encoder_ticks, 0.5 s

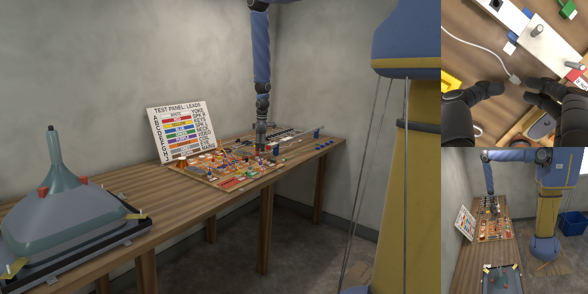R joints 26 96 -127 96 10 -3 44, -46 -839 752, 0 0 -100, 74 67 0, 33, tips 0 -29 158, 15 27 160, -15 27 160. Torso joints 922. Base. Camera 1085 230 1232, -59 -75 -29, -79 62 0
2345,3136,609,3144,2162,2019,2552,33,0,-29,158,15,27,160,-15,27,160,922,0,0,2048

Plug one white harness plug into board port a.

2337,3104,597,3118,2181,2015,2570,33,0,-28,159,15,26,160,-15,28,161,922,0,0,2048
